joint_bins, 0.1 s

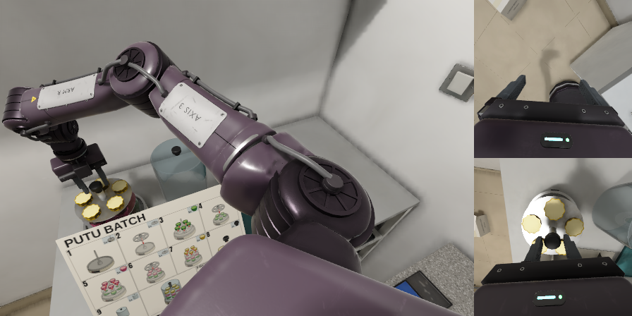R joints 101 25 -129 52 -68 28 -31, 635 -299 215, 0 0 -100, -50 -87 0, 42. L joints 21 1 15 77 -54 -93 39, 557 264 84, 10 0 -99, 0 -100 0, 110. Torso joints 855. Base. Head -66 45. Camera 91 -75 749, 28 -65 -70, -92 -40 0

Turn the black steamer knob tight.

126 129 131 127 126 126 84 97 128 129 127 127 128 129 128 255 129 128 128 128 128 128
